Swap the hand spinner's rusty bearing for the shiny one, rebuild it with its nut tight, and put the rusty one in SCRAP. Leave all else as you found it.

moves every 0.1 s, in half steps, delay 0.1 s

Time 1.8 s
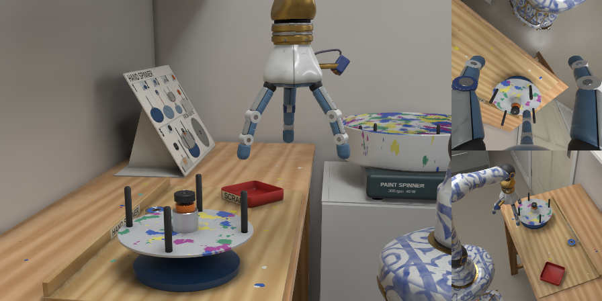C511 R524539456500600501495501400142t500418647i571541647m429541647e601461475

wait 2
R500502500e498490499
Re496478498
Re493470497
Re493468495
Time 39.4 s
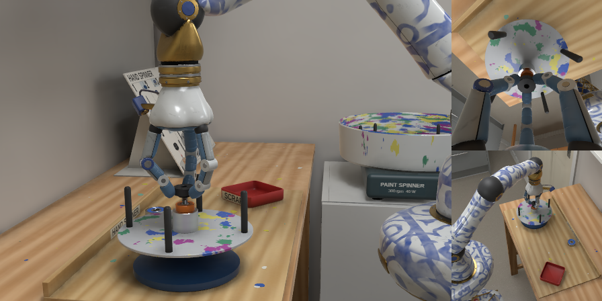C511 R483552447500600500595500532025t500479645i518509646m483510645e553467481

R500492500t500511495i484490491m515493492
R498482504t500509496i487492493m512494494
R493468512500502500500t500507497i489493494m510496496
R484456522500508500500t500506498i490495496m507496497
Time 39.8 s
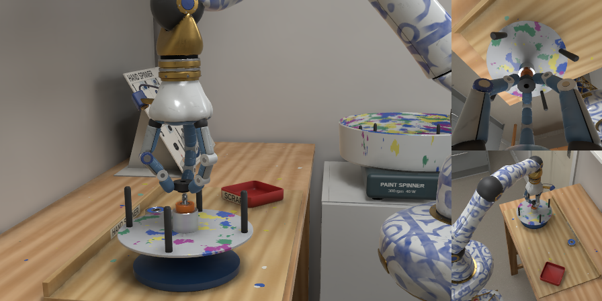C511 R483549447500600500595500532025t500478645i519509646m483511645e554466481

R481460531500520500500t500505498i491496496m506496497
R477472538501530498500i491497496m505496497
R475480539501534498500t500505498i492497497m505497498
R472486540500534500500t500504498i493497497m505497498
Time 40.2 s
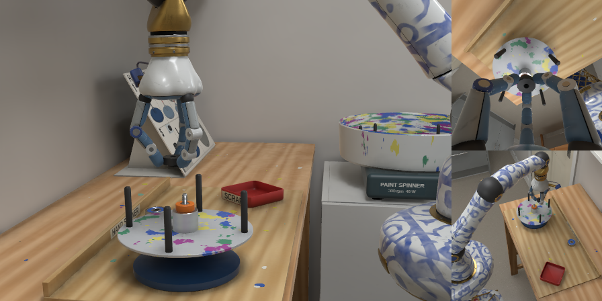C511 R478541455500600500599500516026t500478646i519510646m482510645e554466482

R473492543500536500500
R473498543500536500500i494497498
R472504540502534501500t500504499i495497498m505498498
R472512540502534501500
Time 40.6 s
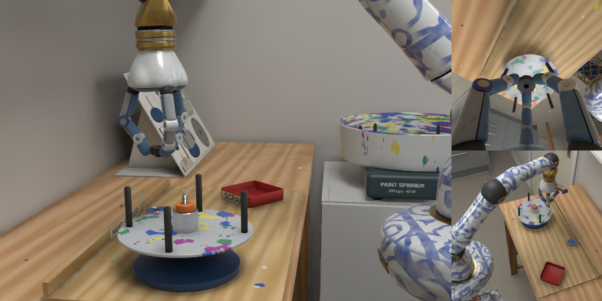C511 R473540464500600500599500488027t500478645i519510646m482510645e551469484

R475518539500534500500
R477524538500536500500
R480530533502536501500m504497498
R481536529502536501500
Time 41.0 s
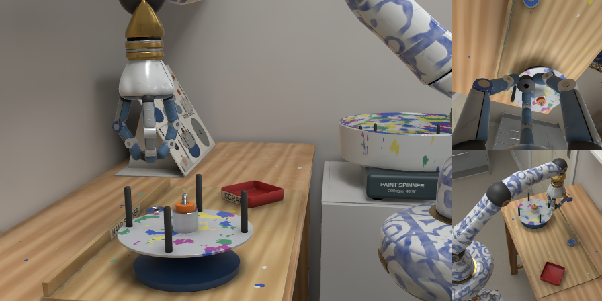C511 R467545473500600500593500462027t500478646i519510646m482511645e547473486

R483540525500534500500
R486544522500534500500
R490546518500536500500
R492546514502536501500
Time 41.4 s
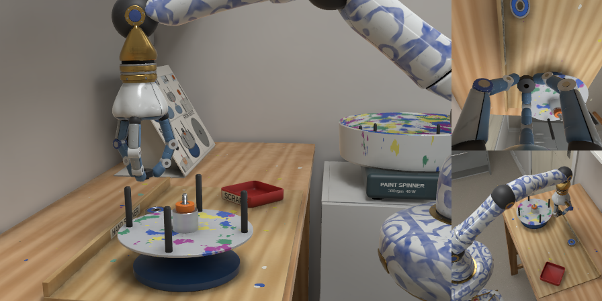C511 R464554478501600500579499439027t500478646i519510646m481510645e543477487

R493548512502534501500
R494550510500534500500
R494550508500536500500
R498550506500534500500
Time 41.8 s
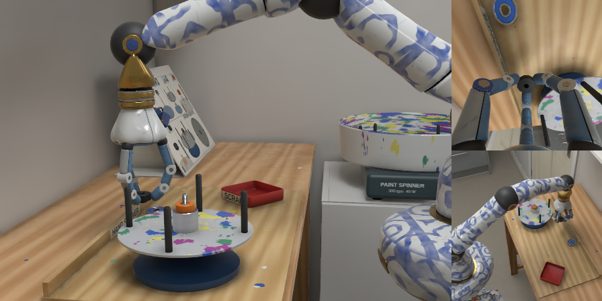C511 R462565481501600500560500420027t500478646i519510646m481510645e540481487

R498554504501524503500t500505498i493497497m505497498
R499558502501512503500t500504499i495498498m504498499
R500548500500504500500t500504498i494497497m505497498
R500532500t500505498i493496497m506496498
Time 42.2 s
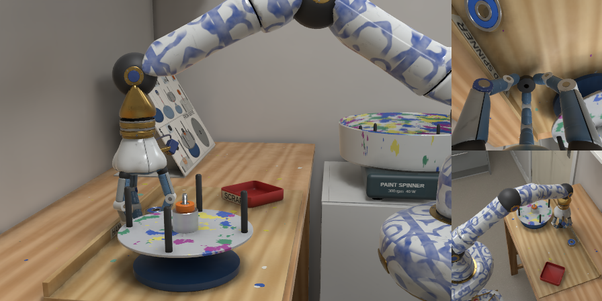C511 R462577481500600500547500412027t500478646i518510646m481510646e538484487

R500516500t500504498i495497498m505497498
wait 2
Rt500502499i497498499m503499499
R502498501t500501500i499500500m501500500
Rt500499500i501501500m499500500
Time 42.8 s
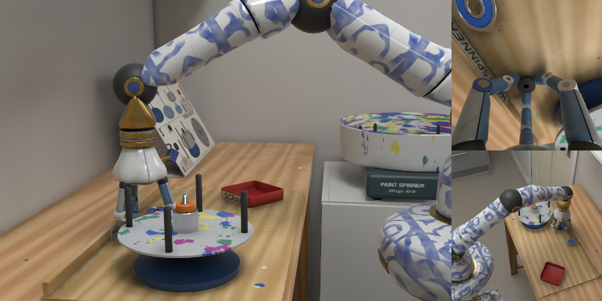C511 R462580481500600500547500412027t500478645i518510646m481510646e536486487

R500492500t500498500i501501500m498501500
R498470499t500498500i502501500m498501500
R501444498t500497500i502501500m498502500
R504420495t500491500i509505500m492505500
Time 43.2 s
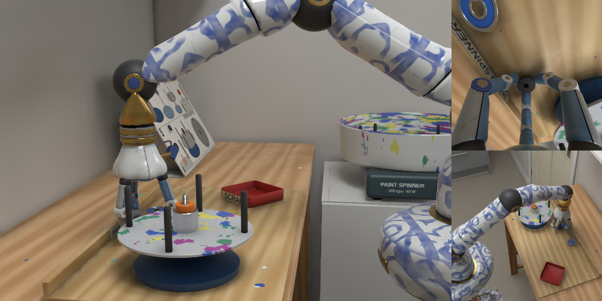C511 R462577481500600500547500412031t500476646i520511646m479511646e537485487

R506404490t500491500i510506500m491506500
R513400479t500492501
R519402469m495503501
R527412455
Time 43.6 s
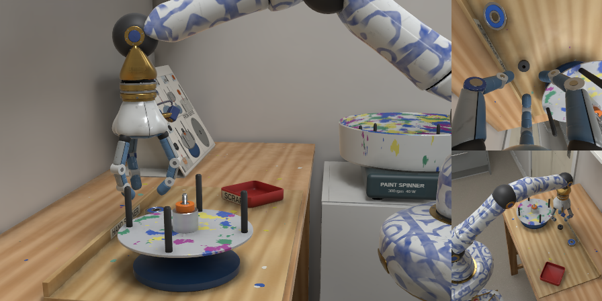C511 R464558479500600500547500411050t500467646i529516646m472516646e543477485

R537426442
R546448426
R554472418
R555500415
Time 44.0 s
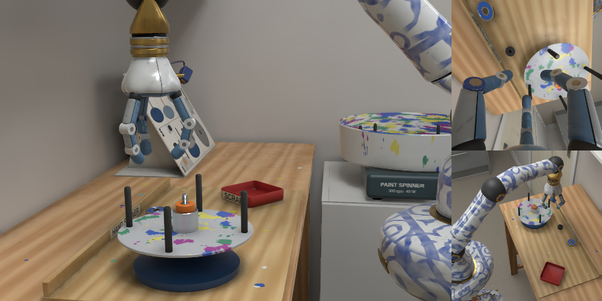C511 R471541466499600500546501411054t500465647i530517646m469518647e551469480

R554520418
R539532438
R524534462
R511524483
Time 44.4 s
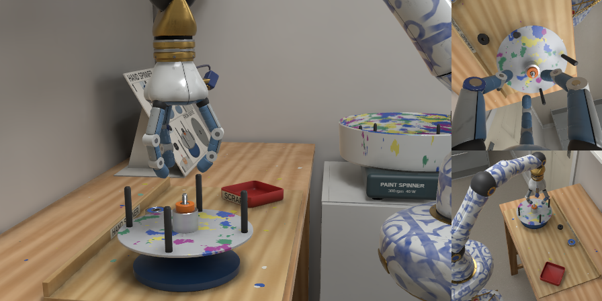C511 R482545449500600501547501411054t500465647i530517646m469518647e557464474

R504510495
R500504500
hold
hold
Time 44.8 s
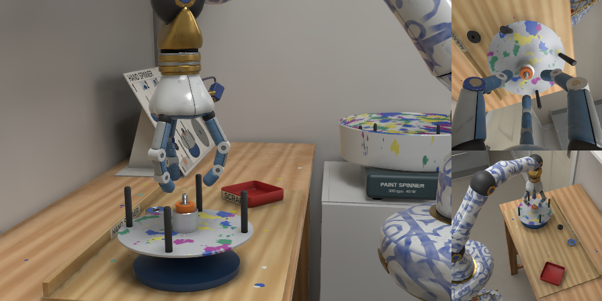C511 R483548447500600500547500412054t500465647i530517646m469518647e557464473

hold
R500518500
R502538501
R502548501
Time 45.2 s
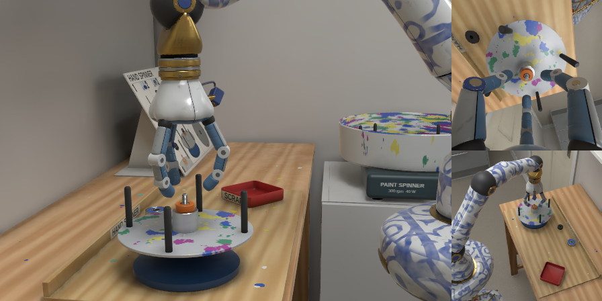C511 R483551447500600500547500412054t500465647i530517646m469518647e556464473

R500548500
R500540500
R500526500
R502510501
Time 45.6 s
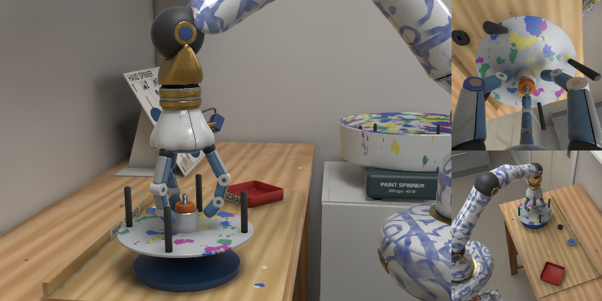C511 R483561447500600500547500412054t500465647i530517646m469518647e553466473

R502502501
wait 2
Rt500506500i496498501m505497500
Rt500511500i491495501m510494500
Rt500506500i496498501m505497500
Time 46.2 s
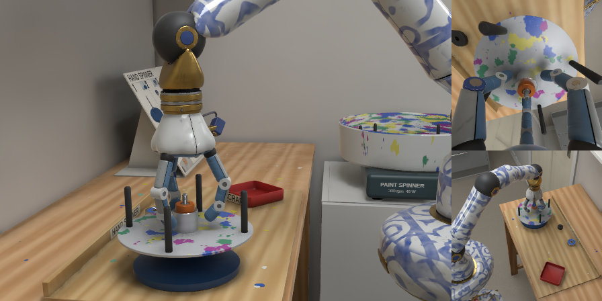C511 R483561447500600500547500412053t500466647i530517646m470517647e553467473

Rt500511496i485492494m515492494
Rt500502500i497498500m502499500
Rt500509497i489493496m511494496
Rt500521491i476486487m525485486
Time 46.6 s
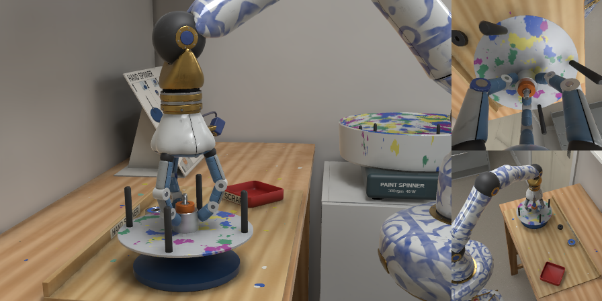C511 R483561447500600500547500412033t500475646i521512645m479512645e553467473

Rt500526487i470482480m531482479
Rt500522489i474485483m527484483
R500498500t500519491i477487486m523486486
R500482500t500516493i480489489m520487489
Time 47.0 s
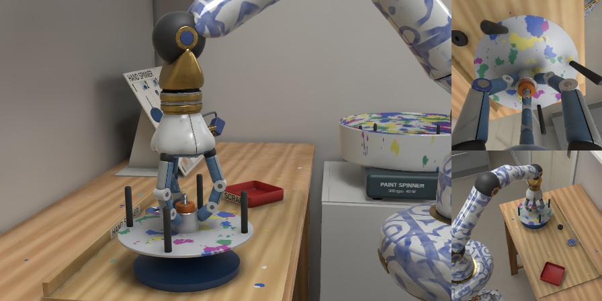C511 R483561447500600500547500412030t500476646i520511645m480512645e553467473

R500458500t500515493i481489490m519488489
R500436500t500517492i480488489m521487488
R500426500t500519491i478487487m523487486
R508432512t500520490i476486486m525486485
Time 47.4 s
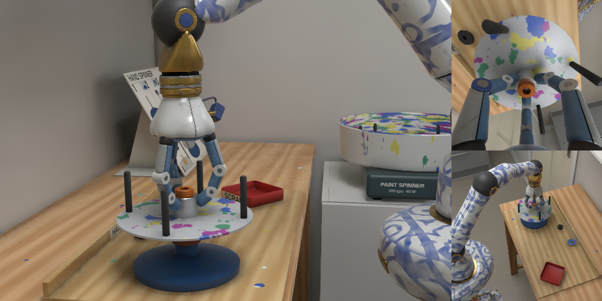C511 R483554447500600500547500412031t500476646i520512646m479511646e555465474

R524446532i477486486m524486485
R539462553t500519491m524486486
R552476567
R560490575
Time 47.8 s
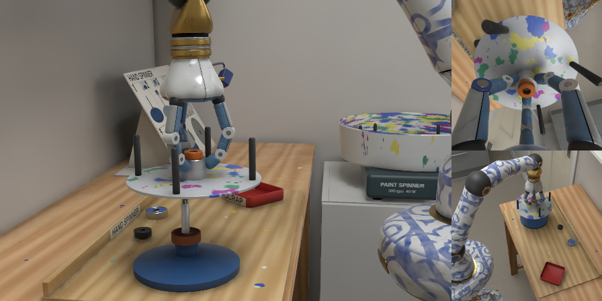C511 R488542453500600500547500412031t500476646i520512646m480512646e564459476

R562500580
R558514579i478487487m523486486
R555526575
R553542570
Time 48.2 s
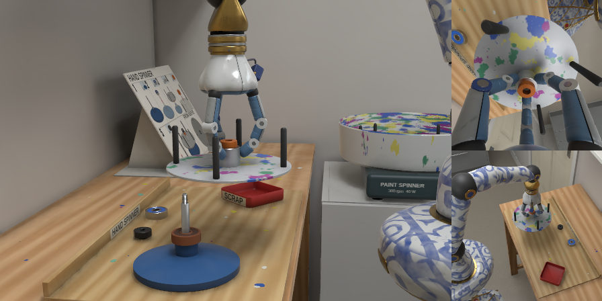C511 R502543470500600500547500412031t500476646i520512646m480511646e578453479

R548556561
R539570551
R529580538
R520584524
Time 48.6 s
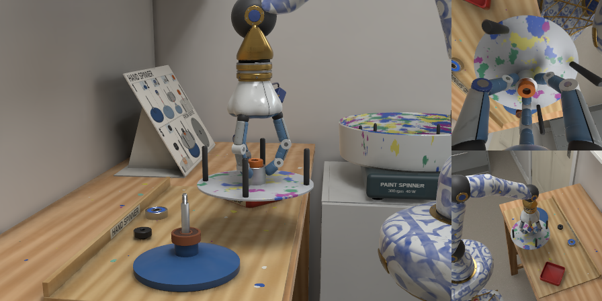C511 R512556483500600500547500412031t500476646i520512645m480511646e582452481

R512582514
R506568507
R504542502
R503520499
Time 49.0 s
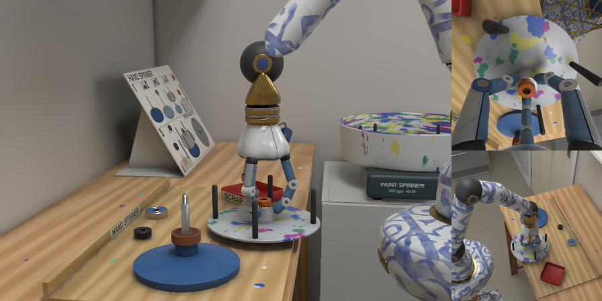C511 R515574487501600500547499412031t500476646i520512645m480511646e573455485

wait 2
R500500500t500515494i483489491m518489490
R500498500t500505498i494496497m507496497
R500496500t500499500i501500500m499500500
R500492500t500499500i501501500m499501500
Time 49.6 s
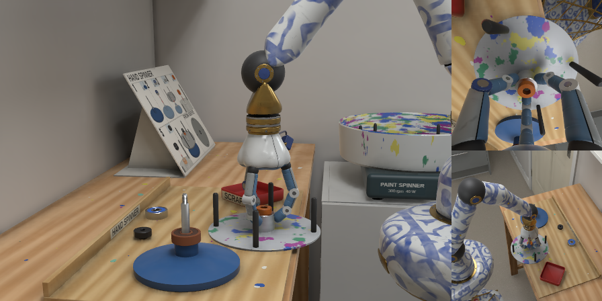C511 R515576487500600500547500412031t500476646i520512646m479511646e572456486

R498474499t500498500i501501500m499501500
R495452496t500498500i501501500m499501500
R484434480t500494500i505503500m495503500
R472424462t500491500i509505500m491505500
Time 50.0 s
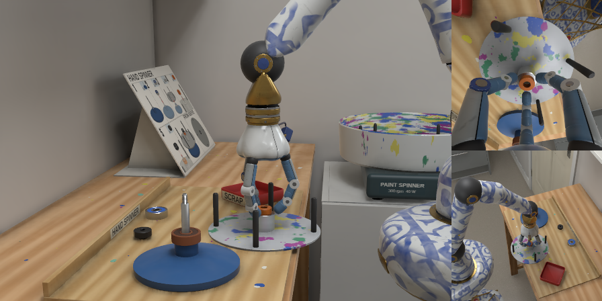C511 R515571487500600500547500412036t500473646i522513646m478513646e576454485

R461430447t500492500
R453440437t500495500i506503500
R444452431i503502501m497502501
R444460427t500499501
